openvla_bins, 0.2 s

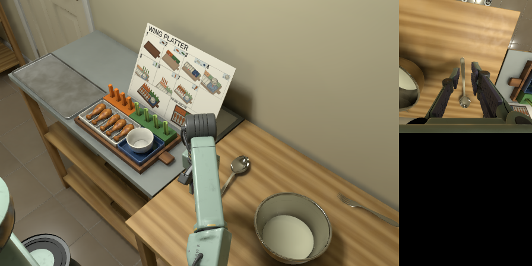R 4 154 1062, 0 67 74, -82 -42 39, 25. Base. Camera 1035, 0 -68 -74

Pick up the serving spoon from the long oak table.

136 125 140 132 131 126 53 128 128 128
